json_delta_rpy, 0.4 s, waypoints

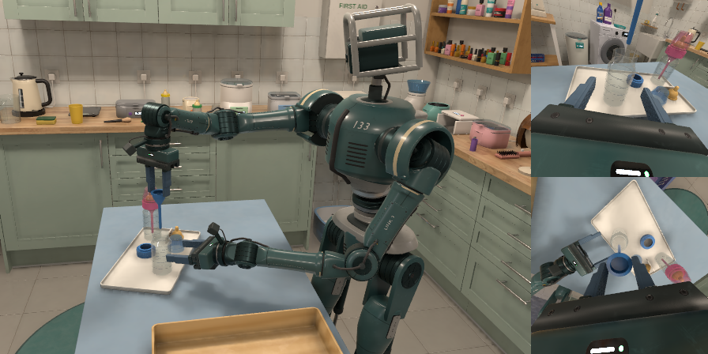R 606 -182 261, 1 0 -100, 49 -87 0, 43. L 569 -137 86, 63 -76 -17, -77 -64 0, 80. Base. Camera 990 1018 774, -48 -80 -35, -86 50 4

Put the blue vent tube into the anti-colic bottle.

{"right": {"position": {"x": -0.3, "y": 0.1, "z": -52.6}, "rotation": {"roll": 0.1, "pitch": -1.4, "yaw": 0.0}, "grip": 0.35}}
